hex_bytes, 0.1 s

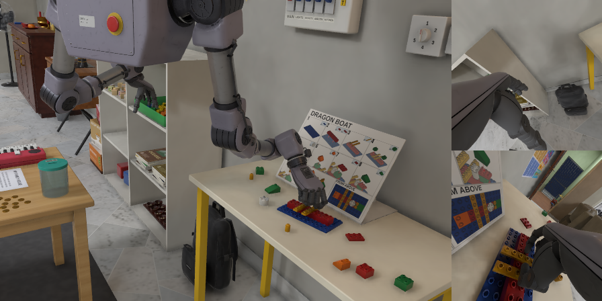R 303 612 1174, 2 100 -4, 56 -5 -83, 10, tips 15 29 110, 22 64 110, 5 43 74, -11 41 66, -27 38 59. L -309 429 1640, 0 100 0, -52 0 -85, 96, tips 15 12 123, 26 -105 124, 5 -106 125, -16 -106 122, -40 -102 103. Base. Camera 647, 2 34 94, 100 -5 0

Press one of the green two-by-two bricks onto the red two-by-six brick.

800800800800800800E4A7FF8077F1800800800800800800800800800800800800800800800800800800000800800800800800800800800800800800800800800800800800800
